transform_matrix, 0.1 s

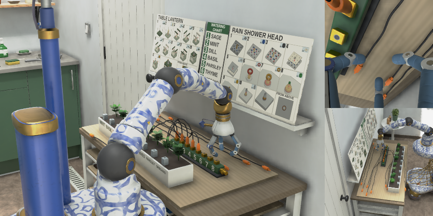R 632 192 906, 6 0 -100, 100 -1 6, 56, tips 0 -36 138, 31 18 138, -31 18 137. Base. Camera -423 -1028 1623, 50 81 -31, 85 -53 0
matrix: 0.007 0.998 0.059 0.632 1.000 -0.007 0.001 0.192 0.002 0.059 -0.998 0.906; gripper: 0.056; thumb: 0.000 -0.036 0.138; index: 0.031 0.018 0.138; middle: -0.031 0.018 0.137
base: 0.000 0.000 0.000

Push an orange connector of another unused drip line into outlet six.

matrix: 0.007 1.000 0.016 0.635 1.000 -0.007 -0.002 0.191 -0.002 0.016 -1.000 0.882; thumb: 0.000 -0.037 0.138; index: 0.031 0.019 0.137; middle: -0.031 0.019 0.137
